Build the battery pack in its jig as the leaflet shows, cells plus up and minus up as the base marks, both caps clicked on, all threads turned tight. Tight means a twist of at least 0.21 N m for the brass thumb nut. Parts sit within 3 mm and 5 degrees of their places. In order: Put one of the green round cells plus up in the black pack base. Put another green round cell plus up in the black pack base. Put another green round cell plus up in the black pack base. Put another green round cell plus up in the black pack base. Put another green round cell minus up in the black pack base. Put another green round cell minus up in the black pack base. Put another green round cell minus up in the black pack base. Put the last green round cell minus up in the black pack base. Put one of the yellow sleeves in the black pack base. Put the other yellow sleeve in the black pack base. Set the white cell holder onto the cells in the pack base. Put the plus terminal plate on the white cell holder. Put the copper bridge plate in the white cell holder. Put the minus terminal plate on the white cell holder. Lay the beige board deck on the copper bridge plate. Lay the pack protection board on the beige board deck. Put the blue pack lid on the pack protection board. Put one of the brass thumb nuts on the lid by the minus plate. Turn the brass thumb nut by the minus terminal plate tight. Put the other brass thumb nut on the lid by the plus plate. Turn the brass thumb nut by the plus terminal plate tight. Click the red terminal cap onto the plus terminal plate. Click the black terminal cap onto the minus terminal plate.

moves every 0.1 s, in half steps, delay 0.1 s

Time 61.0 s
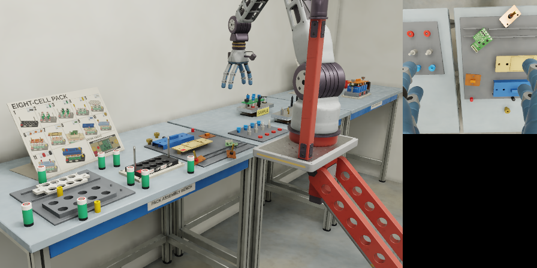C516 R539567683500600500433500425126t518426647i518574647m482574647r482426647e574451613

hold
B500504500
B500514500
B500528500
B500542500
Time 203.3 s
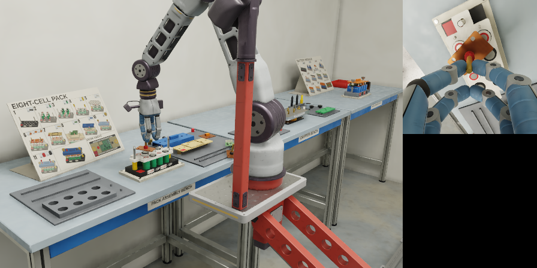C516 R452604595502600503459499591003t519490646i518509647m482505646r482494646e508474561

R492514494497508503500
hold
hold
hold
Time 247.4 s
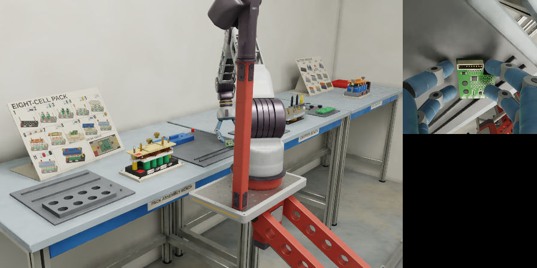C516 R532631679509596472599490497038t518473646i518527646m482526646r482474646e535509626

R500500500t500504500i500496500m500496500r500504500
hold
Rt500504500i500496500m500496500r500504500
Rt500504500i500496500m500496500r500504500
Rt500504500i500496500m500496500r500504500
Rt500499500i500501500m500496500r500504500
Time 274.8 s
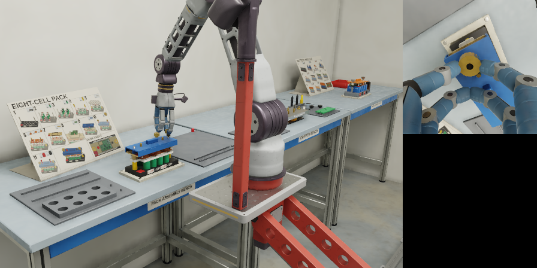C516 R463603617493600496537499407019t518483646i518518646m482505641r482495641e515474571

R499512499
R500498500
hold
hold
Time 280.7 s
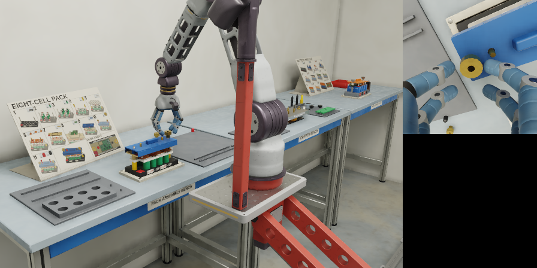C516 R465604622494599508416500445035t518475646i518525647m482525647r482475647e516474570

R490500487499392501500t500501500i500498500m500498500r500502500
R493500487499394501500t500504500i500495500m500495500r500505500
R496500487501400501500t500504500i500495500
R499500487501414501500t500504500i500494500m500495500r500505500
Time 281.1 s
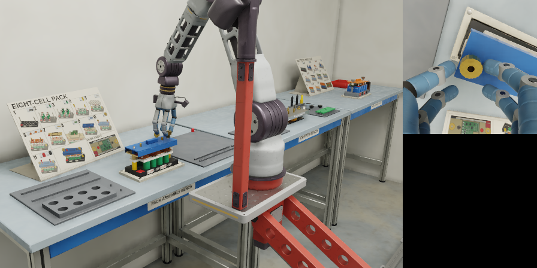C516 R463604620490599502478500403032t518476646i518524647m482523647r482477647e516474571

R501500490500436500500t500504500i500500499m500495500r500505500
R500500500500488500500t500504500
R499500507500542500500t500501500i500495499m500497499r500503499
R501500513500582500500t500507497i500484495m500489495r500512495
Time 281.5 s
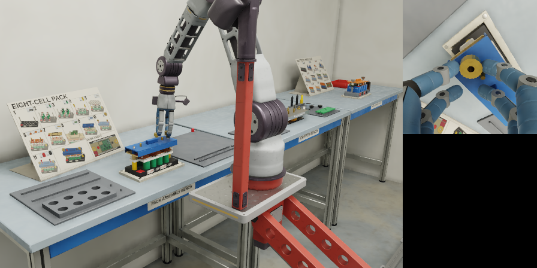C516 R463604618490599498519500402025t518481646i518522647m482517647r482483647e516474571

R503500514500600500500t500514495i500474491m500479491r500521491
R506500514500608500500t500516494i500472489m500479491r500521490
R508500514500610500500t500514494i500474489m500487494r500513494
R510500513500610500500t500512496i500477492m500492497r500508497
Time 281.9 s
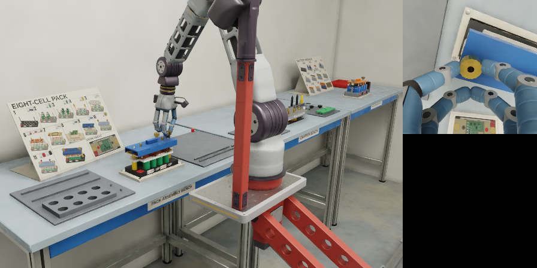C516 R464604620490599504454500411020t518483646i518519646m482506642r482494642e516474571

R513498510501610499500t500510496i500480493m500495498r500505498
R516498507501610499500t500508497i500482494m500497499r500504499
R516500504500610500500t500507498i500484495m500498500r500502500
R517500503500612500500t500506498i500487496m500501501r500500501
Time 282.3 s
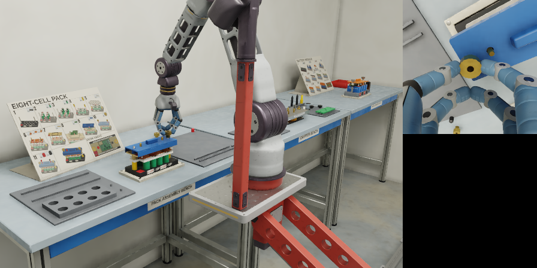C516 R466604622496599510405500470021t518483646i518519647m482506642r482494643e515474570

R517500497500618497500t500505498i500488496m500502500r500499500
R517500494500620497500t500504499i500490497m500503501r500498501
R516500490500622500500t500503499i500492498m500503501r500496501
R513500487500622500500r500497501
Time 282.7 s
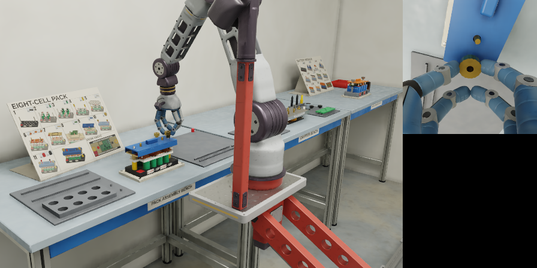C516 R470604622505599509413500550022t518482646i518519647m482508643r482493644e514474570

R510500484499622499500
R506502483499620499500t500505498
R503500483500620497500i500491497
R499500482501622499500m500499500r500501500
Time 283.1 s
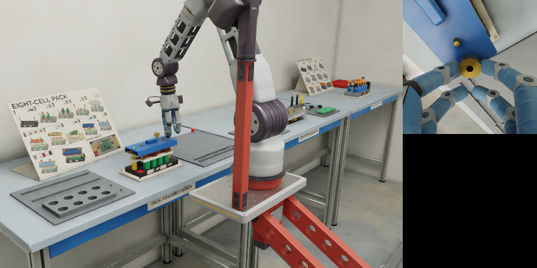C516 R472604619510600502482500598022t518481647i518519647m482510644r482490645e514475571

R494500483500622500500t500506498i500489496m500498499r500502499
R492500486500622500500t500507498i500488496m500497499r500503499
R489500489500620500500
R484500490500620500500
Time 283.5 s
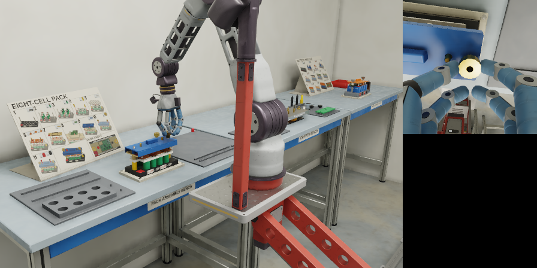C516 R471604615508599493564500577022t518481646i518519647m482509644r482491644e513475572

R483500494500620500500t500506498i500489497
R482500499500620500500t500505498i500490497m500501500r500499500
R484500501500614500500t500504499i500491497m500502501r500498501
R484500504500604500500t500502499i500495498m500501500r500499500
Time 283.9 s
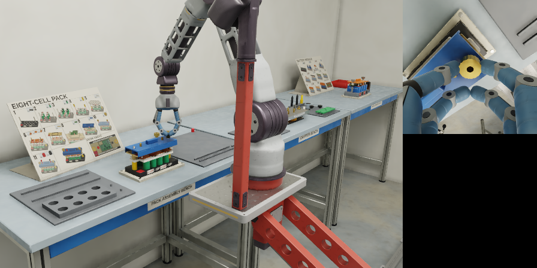C516 R467604614500599490600500501022t518482646i518520647m482508644r482492644e514475572

R486500506500588500500t500501500i500499500m500499500r500501500
R492500506500564500500t500499500i500501500m500499500r500501500
R497500503500532500500m500501500r500499500
R499500501500510500500t500498500
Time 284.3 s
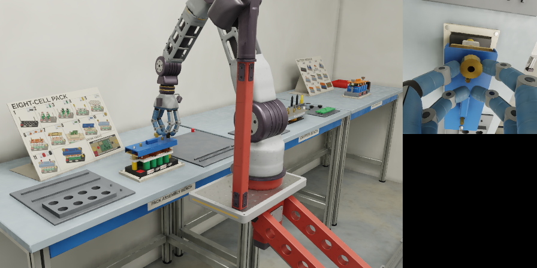C516 R465604615494599491581500442024t518481647i518521647m482508644r482492644e515475572

Ri500500499m500502500r500498500
Rt500496500i500504500m500505500r500495500
Rt500494500i500506499m500512501r500488501
Rt500496500m500513502r500487502
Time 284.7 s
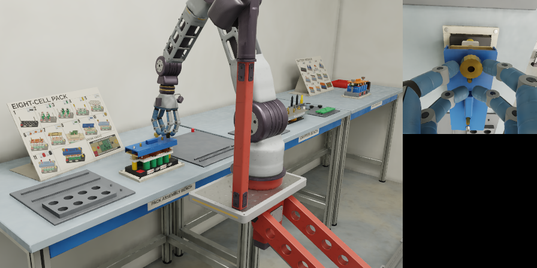C516 R465604615493599492579500438028t518479647i518523647m482510644r482490644e515475572

Ri500501499m500511502r500489502
hold
R503502497500480500500i500498500m500503501r500497501
R507502493500450500500m500502501r500498501
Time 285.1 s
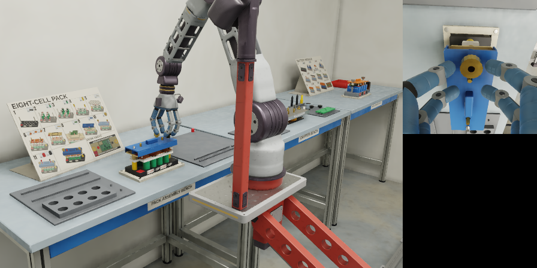C516 R464604615493599492579500438036t518475647i518527646m482523646r482477646e515475572

R510500493500422500500
R513500493500404500500r500499500
R514500497500390500500
R517500500500382500500
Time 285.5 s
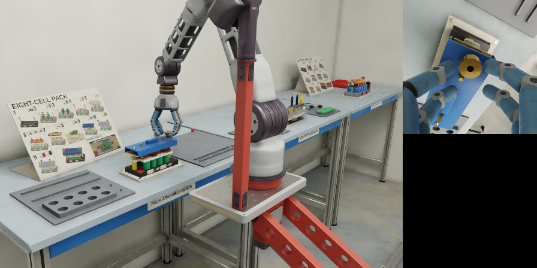C516 R467604614498599490599500484034t518475647i518525646m482525647r482475647e514475572

R517500506500380500500
R516500507500380500500
R513500510499380499500
R511498514499378499500
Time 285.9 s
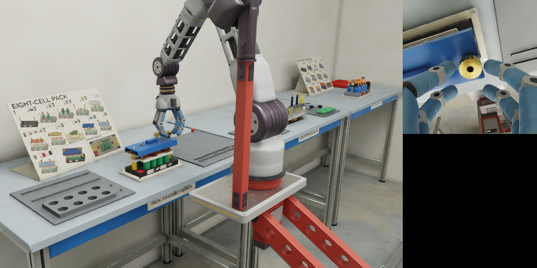C516 R470604615506599492577500563034t518475647i518525646m482525647r482475647e513475572

R508500517499378501500
R506500517499380501500
R500500517500380500500
R494500517500380500500
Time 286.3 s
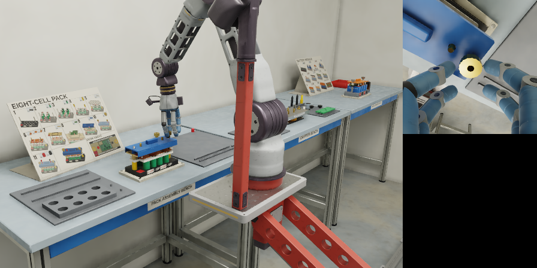C516 R472604618510599499501500600034t518475647i518525646m482525647r482475647e513475572

R493500516499378501500
R491500514499378501500
R489500511500380500500
R484500507500380500500
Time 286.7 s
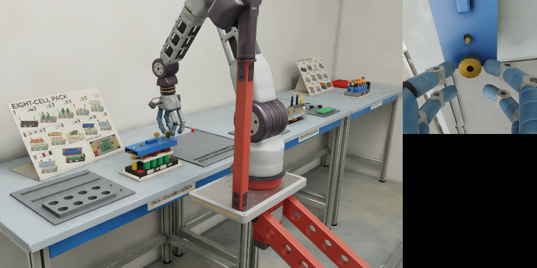C516 R471604621507600507424500565034t518475647i518525646m482525647r482475647e514475571

R482500504500382500500
R483500503499386501500
R484500499499388501500
R486500494499390501500
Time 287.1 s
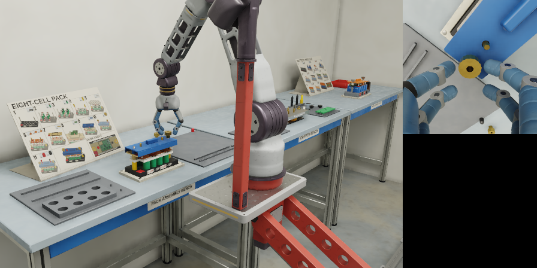C516 R467604623499599510401500487034t518475647i518525646m482525647r482475647e515474570

R486500491501390501500
R489500491501390501500
R492498489500390500500t501502500i500498500m500498500r500502500
R493500487500390500500t501505500i500496500m500495500r500505500
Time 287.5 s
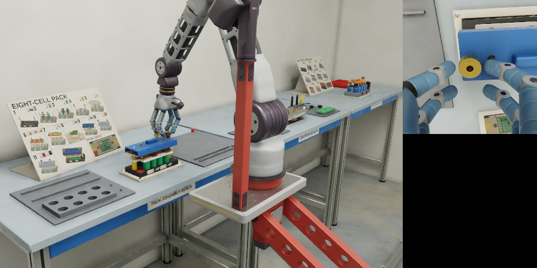C516 R464604621492599507439500420034t518475647i518525646m482525647r482475647e516474570

R496500484499394501500i500496500m500495500
R497500486499406501500t500505500i500496500m500495500r500505500
R499500490500432500500t500505500i500495500m500495500r500505500
R500500500500490500500
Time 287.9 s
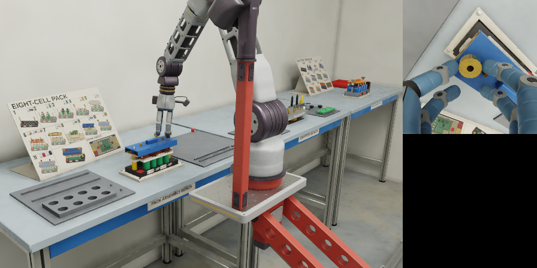C516 R463604618489599499509500400026t519480647i518522646m482520647r482480646e515474571

R501500507500546500500t500506498i500491497m500492497r500508497
R503500511500584500500t500514494i500478491m500480491r500520491
R503500514501600499500t500519491i500471487m500475487r500525488
R506500514500608500500t500516493i500477490m500485493r500515493
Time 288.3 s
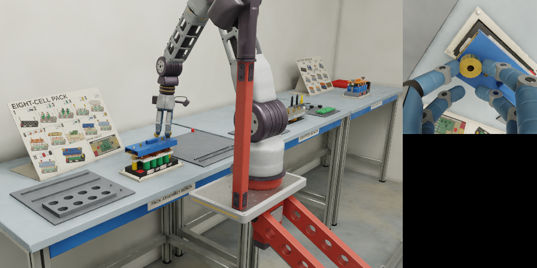C516 R463604619489599501489500401022t519482647i518520646m482511644r482489644e516474571

R510500513500610500500t500514495i500480493m500493498r500506498
R513500510500610500500t500512496i500483494m500495499r500504499
R513500507500610497500t500510497i500485495m500498500r500501500
R514500506500612497500t500509497i500487496m500499500r500500501
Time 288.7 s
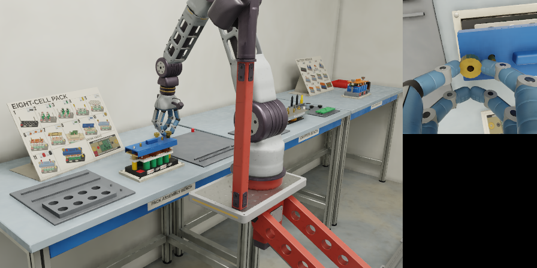C516 R465604622493599508423500436021t518483646i518520646m482506642r482494642e515474570

R517500503500612500500t500507497i500490497m500502501r500498501
R517500500500614500500t500506498i500492498m500504502r500496502
R516500496501616499500t500505499i500494499m500505502r500495502
R514500492501620499500t500504499i500494499m500505502r500495502
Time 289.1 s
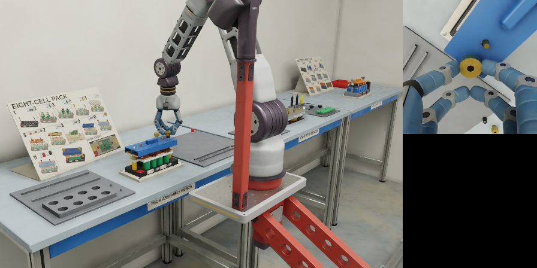C516 R468604623501600510401500511022t518483647i518520647m482508644r482492644e515474570

R514500489500622500500t500504499i500495499
R511500486500622500500t500503499i500495499m500503501r500497501
R507500484501622499500i500496499m500503501
R503500483501620499500r500497501
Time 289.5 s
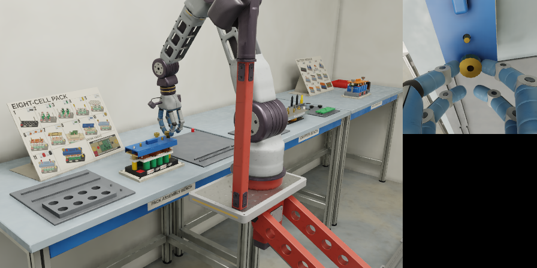C516 R471604620508599506444500583023t518482647i518521647m482512646r482487645e514475571

R500502483500620500500t501502499i499497499
R497500483500622500500i499497499
R493500484500622500500i499496499
R489500486500622500500t500504499i499493498m500498499r500502499
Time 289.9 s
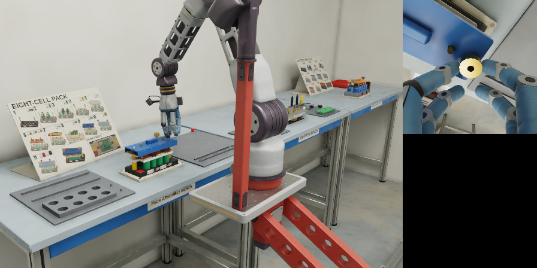C516 R472604617510599497527500596023t518482647i518521647m482514646r482484646e513475572

R487500487500620500500t500506498i499491497m500496498r500505498
R486500491500620500500i499490497m500495498
R484500496500620500500i499491497
R484500499500618500500i499491497
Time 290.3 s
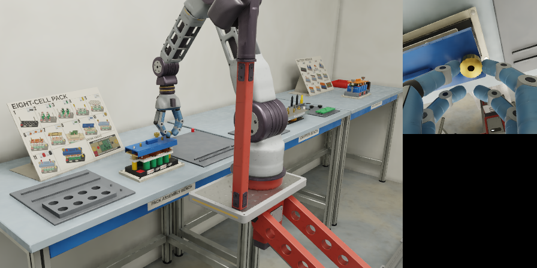C516 R469604614504599491591500542022t518483647i518521647m482511645r482488645e514475572

R484500501501614499500i499492498m500501500
R484500504501604499500t500503499i499496499m500501500
R487500504500588500500t500501500i500501500
R493500504500560500500t500499500r500499500
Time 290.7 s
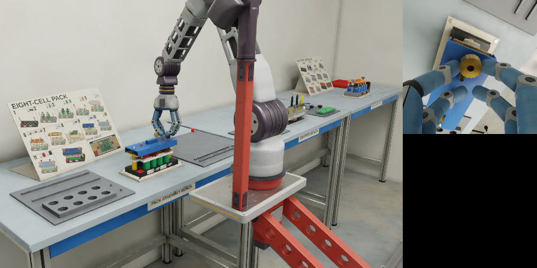C516 R465604614496599491593500463023t518482647i518521647m482511644r482489644e514475572

R497500503500530500500i500501500m500501500r500498500
Rt500499500m500502500
Rt500499500i500501500r500497500
Rt500495500i500505500m500506501r500494501
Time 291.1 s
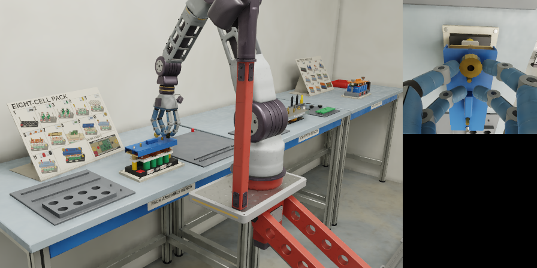C516 R464604615494599492579500438026t518481647i518523647m482511644r482488644e515475572

Rt500494499i500507499m500510501r500490501
Ri500504500m500511502r500491502
Ri500501499r500493501
R500500500500498500500i500498500m500505501r500496501
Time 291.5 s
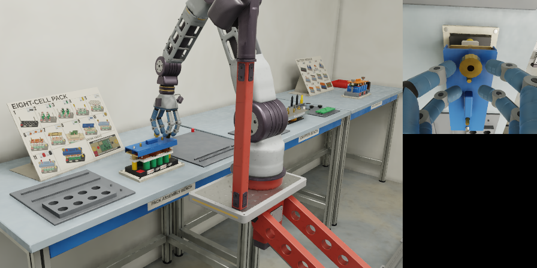C516 R464604615494599492579500439037t518475646i518528647m482520645r482480646e515475572

R503502497500478500500i500497500
R507502496497450500500t500501500
R510500496497424500500r500499500
R513500496500404500500
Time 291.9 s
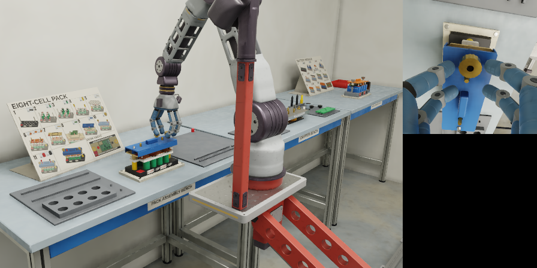C516 R465605614495599490588500453035t518474646i518526647m482524646r482476646e514475572

R514500497501390501500
R517500500499384501500
R517500506499380501500
R516500507500378500500
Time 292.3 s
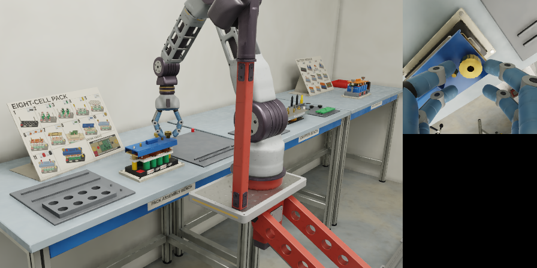C516 R468605614503599490597500525034t518475646i518525647m482525646r482475646e514475573

R513500510500378500500
R511500514500380500500
R508500517499380501500
R504500516499380501500
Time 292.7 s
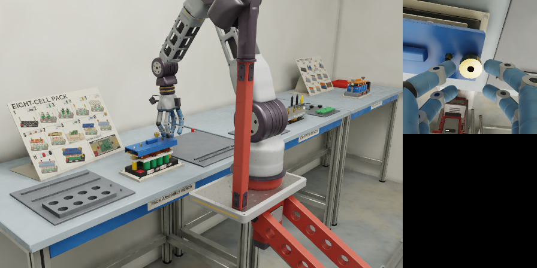C516 R471605616510599495543500590034t518475646i518525647m482525646r482475646e513475572

R500500517500380500500
R497500517500380500500
R493500516499378501500
R489500514499378501500
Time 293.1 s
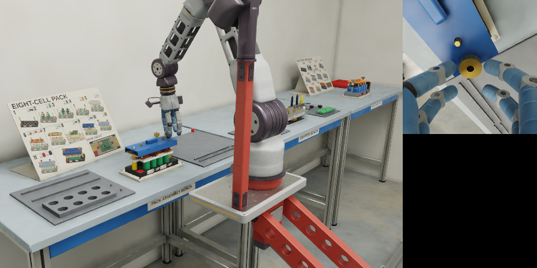C516 R472605620510599504459500591034t518475646i518525647m482525646r482475646e513475571

R486500511500380500500
R486500508500380500500
R484500504499382501500
R484500501499386501500
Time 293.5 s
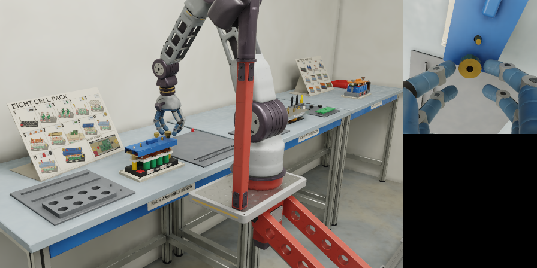C516 R469605622503599510404501528034t518475646i518525647m482525646r482475646e514475571

R484500499500388503500
R484500496499390501500
R486500494500390500500
R487500490500390500500
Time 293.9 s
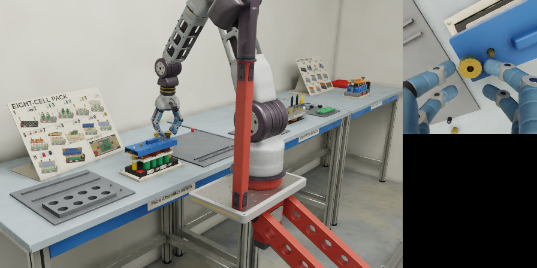C516 R465604622495600508414500450034t518475646i518525647m482525646r482475646e515474571

R490498487499390501500t500501500i500498500m500498500r500502500
R493500484499390501500t500504500i500495500m500495500r500505500
R496500484500394503500
R499500487499406501500t500504500i500495500m500495500r500505500
